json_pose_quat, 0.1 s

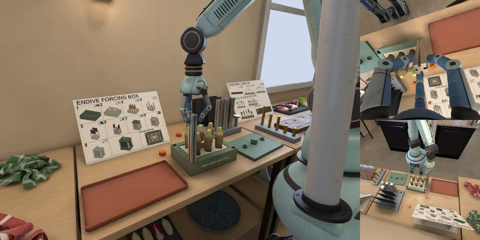R 300 226 243, 0 0 -100, 73 68 -1, 32, tips 0 -25 147, 21 12 147, -20 11 146. Base. Camera -180 585 449, 80 -50 -34, -54 -84 0
{"arm": {"position": [0.300, 0.226, 0.243], "rotation": [0.001, -0.399, -0.917, 0.003], "gripper": 0.032, "thumb": [0.000, -0.025, 0.147], "index": [0.021, 0.012, 0.147], "middle": [-0.020, 0.011, 0.146]}, "base": [0.000, 0.000, 0.000]}

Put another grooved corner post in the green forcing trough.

{"arm": {"gripper": 0.033, "thumb": [0.000, -0.026, 0.147], "index": [0.022, 0.012, 0.147], "middle": [-0.021, 0.012, 0.146]}}
